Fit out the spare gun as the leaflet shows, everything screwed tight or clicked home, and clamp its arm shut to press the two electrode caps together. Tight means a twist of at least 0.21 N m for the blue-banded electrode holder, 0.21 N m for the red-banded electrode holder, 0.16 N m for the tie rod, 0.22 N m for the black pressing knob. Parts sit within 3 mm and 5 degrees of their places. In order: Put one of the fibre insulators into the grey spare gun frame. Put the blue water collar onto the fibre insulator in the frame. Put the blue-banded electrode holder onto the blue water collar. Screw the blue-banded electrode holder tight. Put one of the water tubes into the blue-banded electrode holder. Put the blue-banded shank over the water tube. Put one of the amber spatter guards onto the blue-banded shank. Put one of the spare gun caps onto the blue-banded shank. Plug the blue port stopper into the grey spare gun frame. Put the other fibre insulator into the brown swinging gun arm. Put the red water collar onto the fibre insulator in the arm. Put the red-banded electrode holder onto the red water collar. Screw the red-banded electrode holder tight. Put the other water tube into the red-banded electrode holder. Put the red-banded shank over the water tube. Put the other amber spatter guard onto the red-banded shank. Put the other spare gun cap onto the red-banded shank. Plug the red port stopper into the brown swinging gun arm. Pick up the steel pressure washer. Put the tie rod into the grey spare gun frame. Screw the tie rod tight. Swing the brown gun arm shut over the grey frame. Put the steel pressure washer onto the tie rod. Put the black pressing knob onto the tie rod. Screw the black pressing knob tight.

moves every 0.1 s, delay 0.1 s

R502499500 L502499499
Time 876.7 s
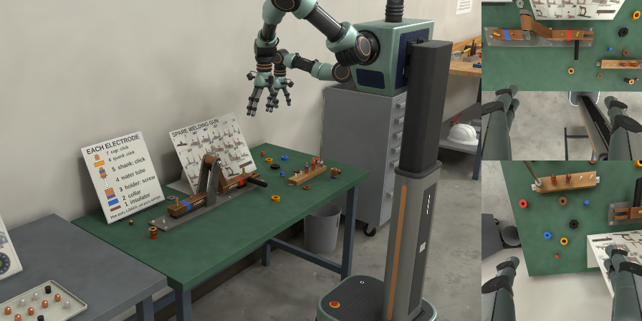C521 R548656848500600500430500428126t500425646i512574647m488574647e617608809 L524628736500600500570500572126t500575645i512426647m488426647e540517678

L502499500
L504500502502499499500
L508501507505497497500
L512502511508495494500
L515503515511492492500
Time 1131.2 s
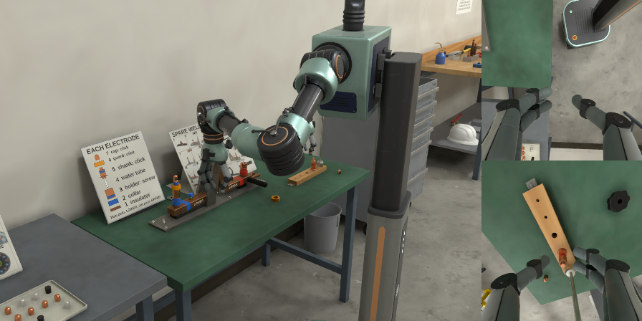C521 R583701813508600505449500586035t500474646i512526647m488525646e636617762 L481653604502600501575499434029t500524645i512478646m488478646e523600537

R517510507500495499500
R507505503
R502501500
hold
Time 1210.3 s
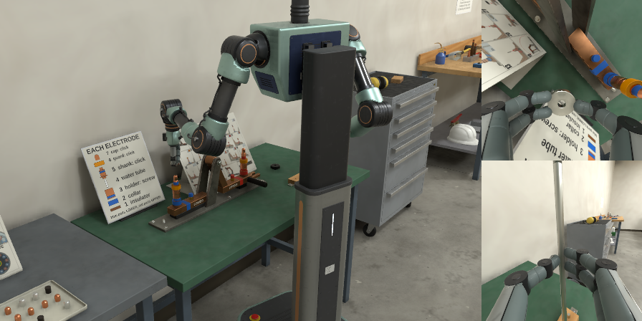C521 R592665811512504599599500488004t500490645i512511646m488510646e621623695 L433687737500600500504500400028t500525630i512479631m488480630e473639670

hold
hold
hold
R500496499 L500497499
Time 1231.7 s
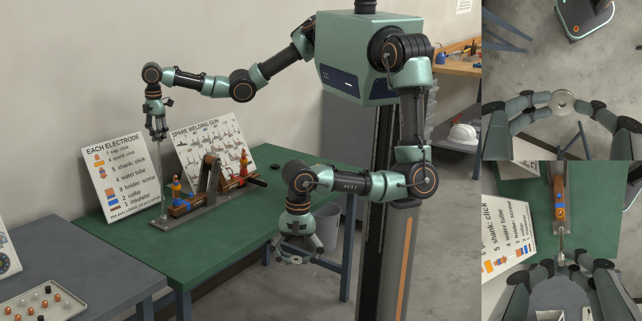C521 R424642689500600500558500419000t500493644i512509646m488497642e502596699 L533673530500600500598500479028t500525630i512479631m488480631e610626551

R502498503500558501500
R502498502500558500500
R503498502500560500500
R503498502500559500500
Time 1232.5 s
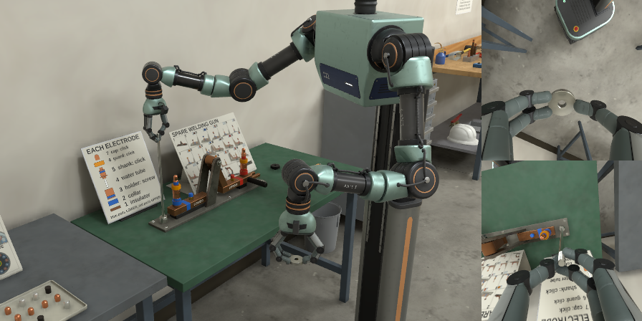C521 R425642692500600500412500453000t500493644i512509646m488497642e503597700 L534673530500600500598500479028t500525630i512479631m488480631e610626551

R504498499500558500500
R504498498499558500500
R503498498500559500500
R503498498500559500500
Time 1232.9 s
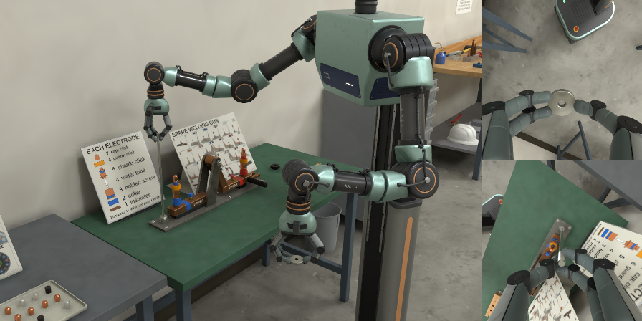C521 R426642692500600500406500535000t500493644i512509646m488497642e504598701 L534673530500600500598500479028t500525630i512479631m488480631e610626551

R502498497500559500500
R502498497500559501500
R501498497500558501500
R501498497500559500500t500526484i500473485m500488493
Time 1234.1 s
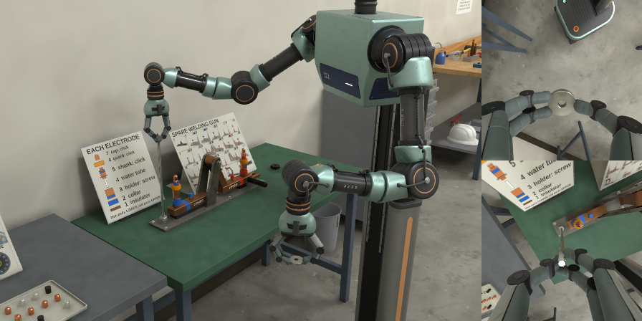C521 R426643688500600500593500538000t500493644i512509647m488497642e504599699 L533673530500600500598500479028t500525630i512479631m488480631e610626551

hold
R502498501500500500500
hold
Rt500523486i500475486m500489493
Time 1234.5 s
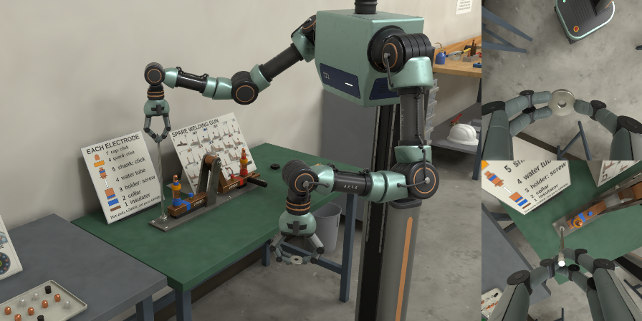C521 R426643688500600500593500537000t500493644i512509646m488497642e504599699 L533673530500600500598500479028t500525630i512479631m488480631e610626551

Rt500511495i500488495m500495497
Rt500499500i500501500m500501500
Rt500498500i500502500m500502500
Rt500498499i500503500m500503500
Rt500497499i500503500m500504500
Rt500493500i500506500m500511502
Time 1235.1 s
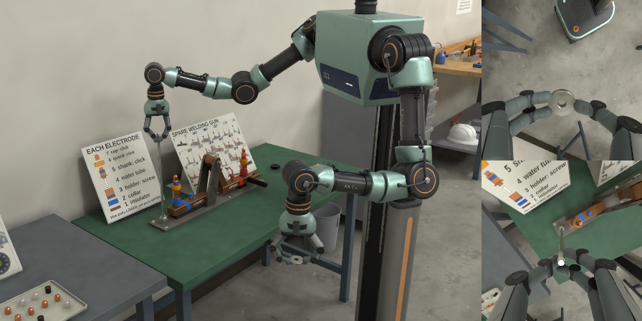C521 R426642688500600500593500537000t500489645i512512647m488499642e504599699 L534673530500600500598500479028t500525630i512479631m488480631e610626551

R501499501t500492501i500505500m500513504
Ri500503500m500512504
Rt500498501m500509503
R501499500500499500500
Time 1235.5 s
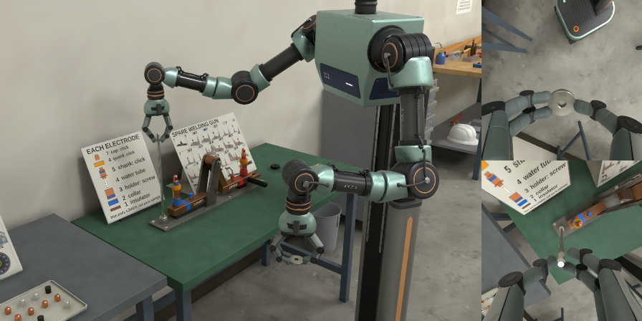C521 R426642689500600500593500537015t500482645i512516647m488512646e504599699 L534673530500600500598500479028t500525630i512479631m488480631e610626551

R502499500500483500500
R503499501500461500500
R504499503500448500500m500501500
R503499503500445500500
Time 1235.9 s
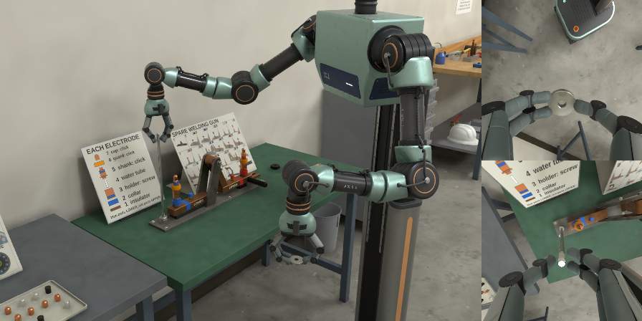C521 R426642689500600500574500568017t500482646i512516647m488516646e504599700 L534673530500600500598500479028t500525630i512479631m488480631e610626551

R502499503500442500500
R502499503500442500500
R501499504500443500500
R501498504500442500500
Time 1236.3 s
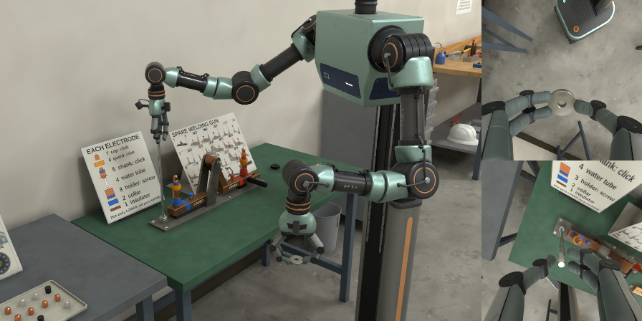C521 R427643690500600500499500600017t500482646i512516647m488516646e505599701 L534673530500600500598500479028t500525630i512479631m488480631e610626551

R500498503500443501500
R500499503500442501500
R499499502500444500500
R498499502500442500500
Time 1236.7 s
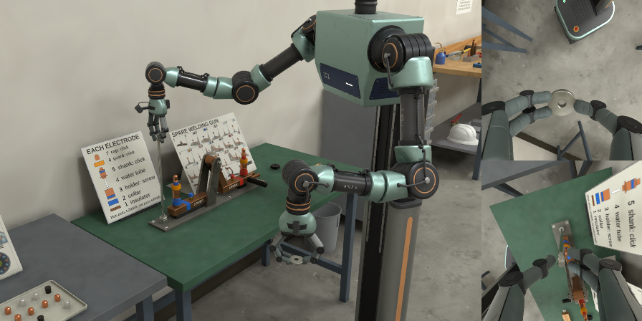C521 R426642691499600500426499567017t500482646i512516647m488516646e504599701 L534673530500600500598500479028t500525630i512479631m488480631e610626551

R498498501500442500500
R499499500500442500500
R499499499500443500500
R499499499500443500500
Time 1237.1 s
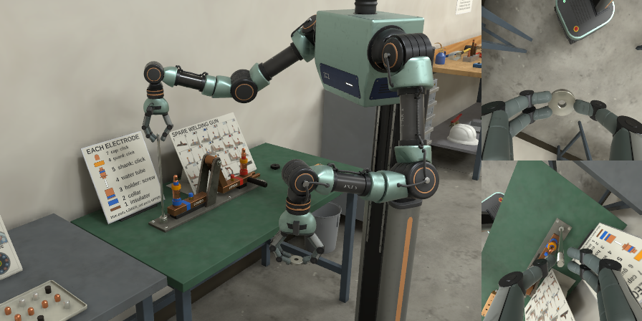C521 R425642691500600500400500491017t500482646i512516647m488516646e503598701 L534673530500600500598500479028t500525630i512479631m488480631e610626551

R499498499500442500500
R499498499500444500500
R500499498500442501500
R501500497500443501500
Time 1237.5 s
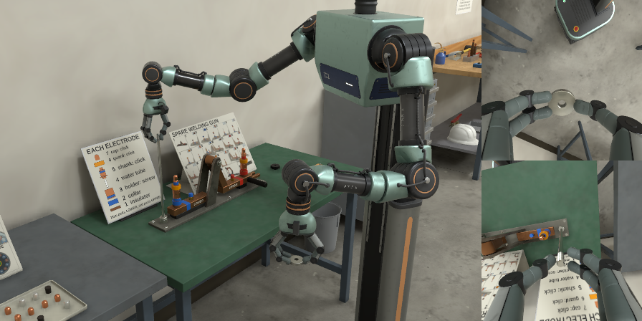C521 R424642691500600500440500420017t500482646i512516647m488516646e503597700 L534673530500600500598500479028t500525630i512479631m488480631e610626551

R501499497500443500500
R501499497500443500500
R502499497500442500500
R503499498500443501500
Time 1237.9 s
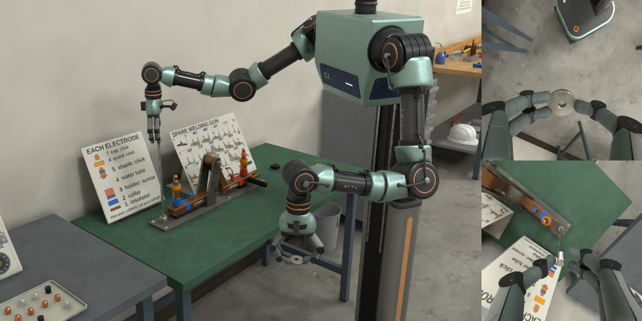C521 R424642690500600499519499402017t500482646i512516647m488516646e502597699 L534673530500600500598500479028t500525630i512479631m488480631e610626551

R504498498500442501500
R504499499501442500500
R504499499501444500500
R504499499500443500500
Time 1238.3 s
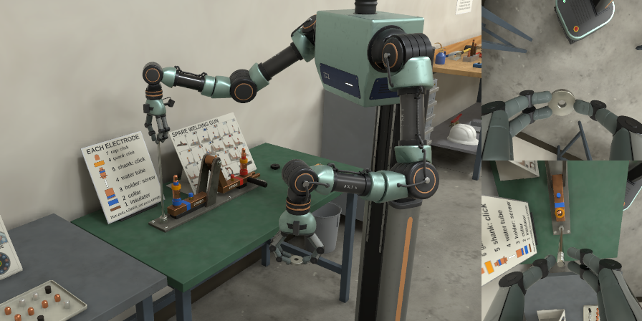C521 R425642689500600500585500448017t500482646i512516647m488516646e503598699 L534673530500600500598500479028t500525630i512479631m488480631e610626551

R504499500500458500500
R502499501500482500500
hold
hold
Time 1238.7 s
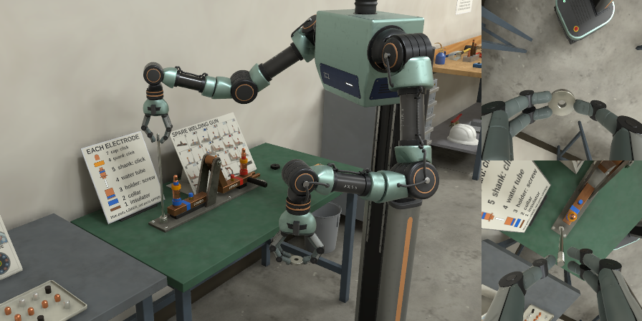C521 R425642689500600500600500494017t500482646i512516647m488516646e504598699 L534673530500600500598500479028t500525630i512479631m488480631e610626551

Rt500502500i500498500m500499500
R502498500t500505500i500494500m500495500
Rt500505500
Rt500505500i500494500m500495500
Rt500505500i500494500m500495500
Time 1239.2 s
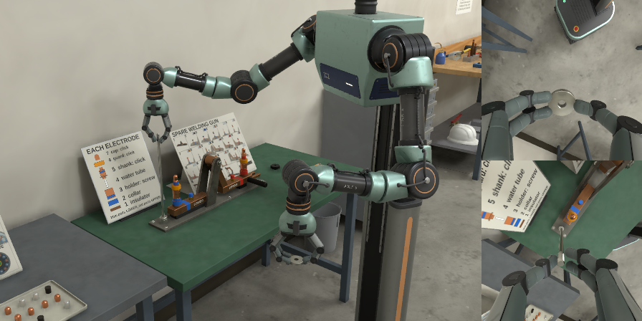C521 R426642689500600500600500493007t500487646i512511647m488512647e504598699 L534673530500600500598500479028t500525630i512479631m488480631e610626551

Rt500505500i500494500m500495500
Rt500500499i500499500m500495500
Rt500500499i500499499m500495500
Rt500510496i500491496m500495498
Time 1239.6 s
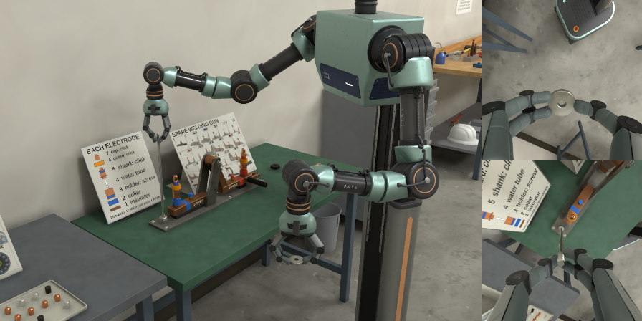C521 R426642689500600500600500493003t500488646i512510648m488507647e504598699 L534673530500600500598500479028t500525630i512479631m488480631e610626551

Rt500522489i500482491m500487492
R501499500500501500500t500531481i500474486m500480487
R501499500500517500500t500530481i500473485
R500499501500539500500t500527483m500487493
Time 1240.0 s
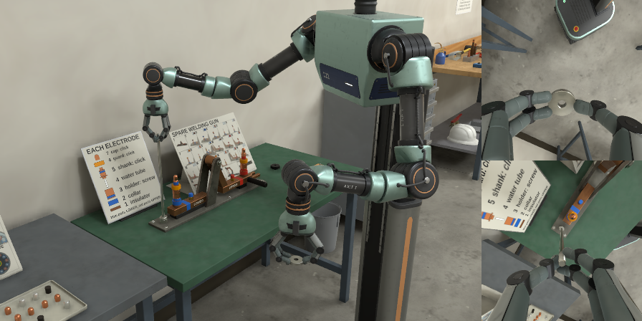C521 R425642688500600500599500484000t500493644i512509647m488497641e503598699 L533673530500600500598500479028t500525630i512479631m488480631e610626551

R500498501500552500500t500525485i500473486m500490495
R500498501500558500500t500527483i500472485m500489494
R500499502500557501500m500489493
R501498502500558501500
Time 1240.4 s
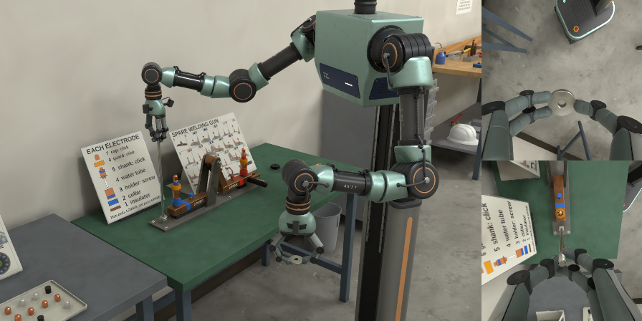C521 R424643689500600500558500419000t500493644i512509647m488497642e503597699 L533673530500600500598500479028t500525630i512479631m488480631e610626551

R501498502500558500500
R501499502500557500500
R502498502500556501500
R503498502500557501500
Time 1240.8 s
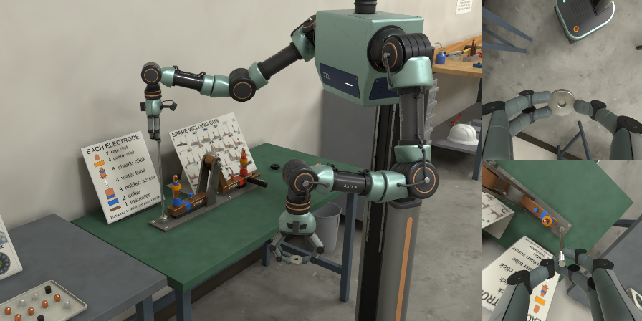C521 R424643691500600500478500402000t500493644i512509647m488497641e503597699 L534673530500600500598500479028t500525630i512479631m488480631e610626551

R503499501500557500500
R503499501500557500500
R503498501500557500500
R503498500500558500500
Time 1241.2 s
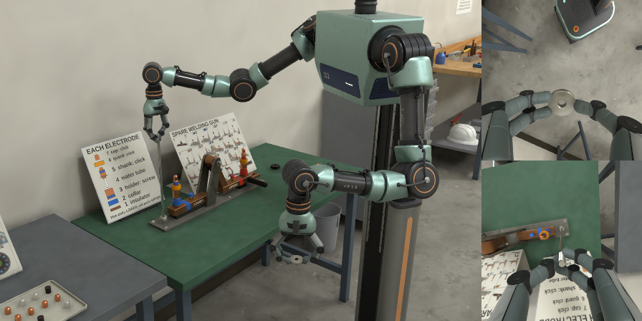C521 R425643692500600500414500450000t500493644i512509647m488497641e503597700 L534673530500600500598500479028t500525630i512479631m488480631e610626551

R503498500500558501500
R503498500500557501500
R503498499500558500500
R503499499500557500500
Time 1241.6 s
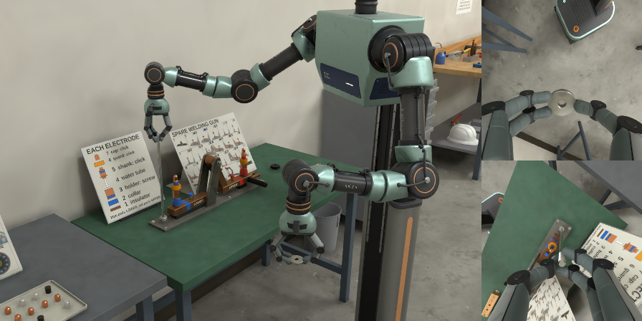C521 R426643692500600500405500530000t500493644i512509647m488497641e504598701 L534673530500600500598500479028t500525630i512479631m488480631e610626551

R503499498500558500500
R502498498500556500500
R502498498500557500500t500526483i500471484
R502499498500557500500
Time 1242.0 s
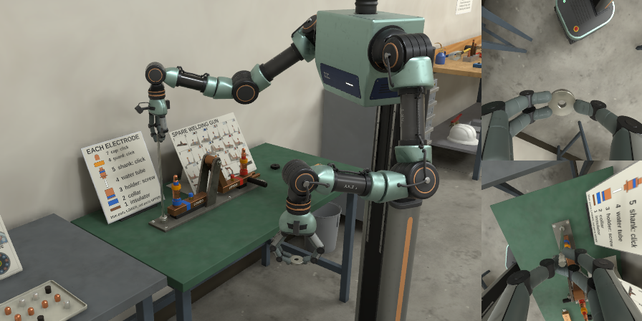C521 R427643691500600500459500591000t500493644i512509647m488497641e505599701 L534673530500600500598500479028t500525630i512479631m488480631e610626551

R501498498500557500500
R501498498500558500500
R500499498500557500500
R500499498500557500500
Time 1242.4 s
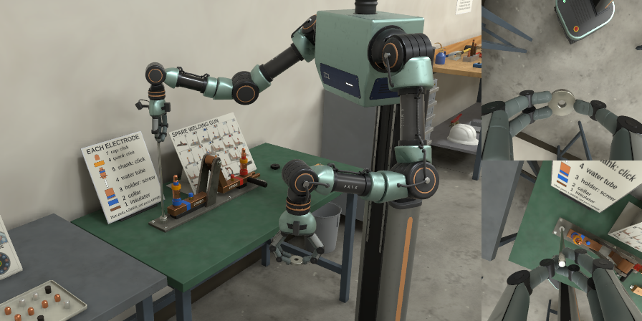C521 R427643689500600500539500592000t500493644i512509647m488497641e505599700 L534673530500600500598500479028t500525630i512479631m488480631e610626551

R500498499500558500500
R500498499500556500500
R500499499500541500500
R501498500499519500500
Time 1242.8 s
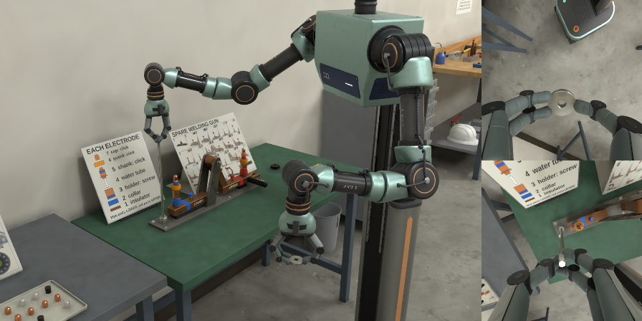C521 R426643689500600500592500540000t500493644i512509647m488497641e504599699 L533673530500600500598500479028t500525630i512479631m488480631e610626551

hold
hold
Rt500518491i500480491m500493496
Rt500504498i500495498m500498499
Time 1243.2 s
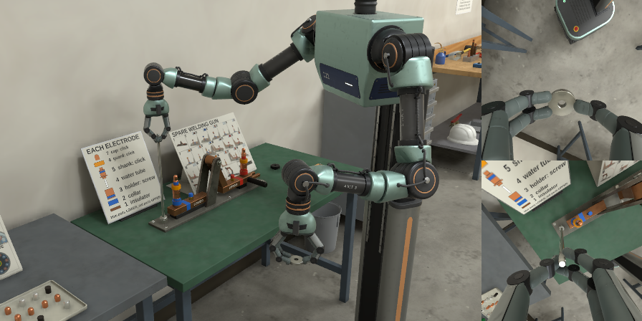C521 R426643689500600500593500537000t500493644i512509647m488497641e504599699 L533673530500600500598500479028t500525630i512479631m488480631e610626551

Rt500499500i500501500m500501500
R502499501t500498500i500502500m500502500
Rt500497500i500503500m500503500
Rt500495500i500505500m500508501
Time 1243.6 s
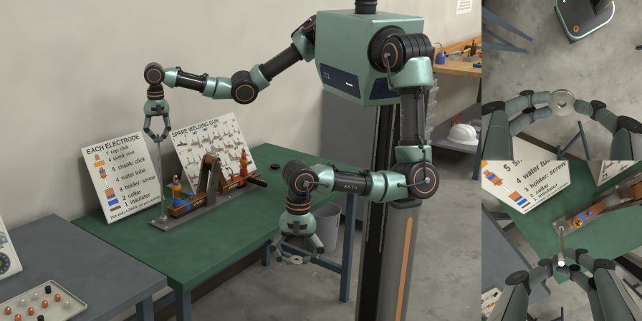C521 R426643689500600499593500537000t500489645i512511647m488499642e504599699 L534673530500600500598500479028t500525630i512479631m488480631e610626551

Rt500492500i500507499m500513503
Rt500492500i500505499m500513504
Rt500496500i500502499m500511503
Rt500499500m500507502
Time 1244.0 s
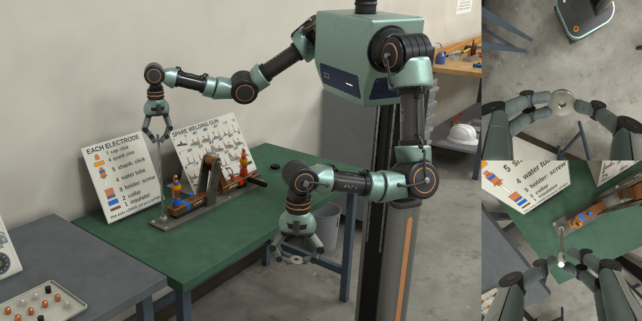C521 R426643689500600500593500537016t500481645i512517646m488512645e504599699 L534673530500600500598500479028t500525630i512479631m488480631e610626551

R502499500500494500500
R503499501500473501500
R503499502500453501500
R503499503501445500500
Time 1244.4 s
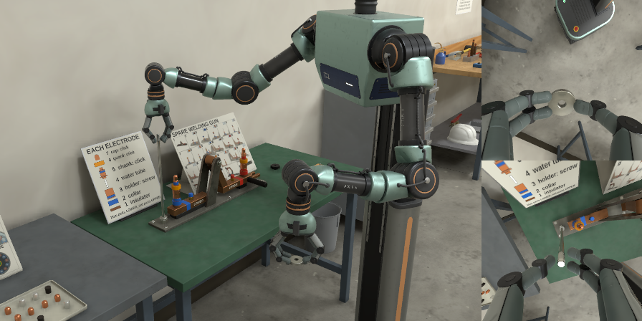C521 R427643689500600500574501567017t500482645i512517646m488515646e505599700 L534673530500600500598500479028t500525630i512479631m488480631e610626551

R503498503501443500500
R502498503500443500500
R501499503500443500500
R501499503500444500500
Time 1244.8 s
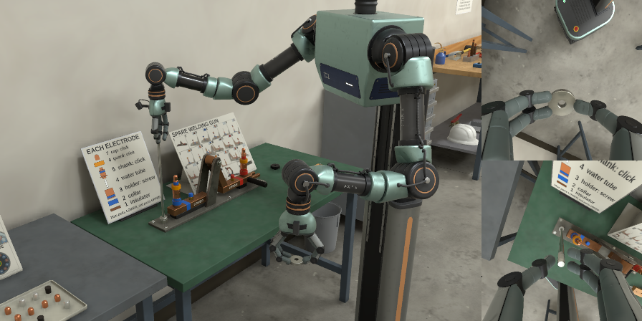C521 R427643690500600500500500600017t500482645i512517646m488516646e505599701 L534673530500600500598500479028t500525630i512479631m488480631e610626551

R500499503500443500500
R500499503500444500500
R499498503500442500500
R499499502500442500500
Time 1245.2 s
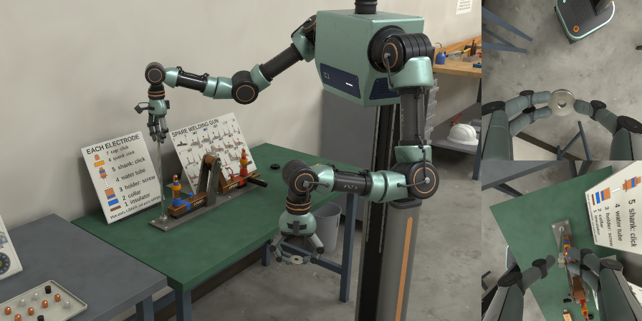C521 R426643691500600500426500567017t500482645i512517646m488516646e504599701 L534673530500600500598500479028t500525630i512479631m488480631e610626551

R499499502500443500500
R499499501500442500500
R499498500500444500500
R499499499500443500500
